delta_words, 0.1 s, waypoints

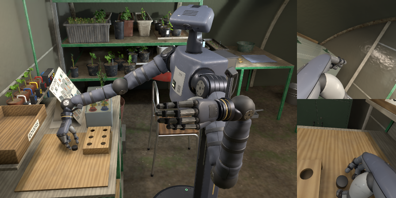R -399 791 1087, 39 90 -17, -39 0 -92, 28, tips 15 17 125, 15 76 126, 6 43 74, -10 40 66, -21 39 60. L 47 298 577, -96 13 23, 27 36 89, 96, tips 15 12 123, 21 -106 124, 4 -106 125, -13 -107 122, -28 -104 102. Base. Camera 828, 0 43 90, 100 0 0

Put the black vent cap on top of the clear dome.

R right 4 down 12 near 2 tipaway 0 close 13t500509500i500490500m500501500r500501500l501500500 L right 1 B500500500
